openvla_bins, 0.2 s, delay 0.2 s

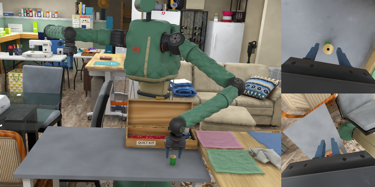R -471 -193 1897, -5 96 28, 23 -26 94, 20. L 185 354 1607, -5 88 47, 100 3 4, 58. Base. Camera 836, 5 -96 -28

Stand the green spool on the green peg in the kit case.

128 128 128 128 128 128 46 128 131 129 128 128 128 135 128 128 128
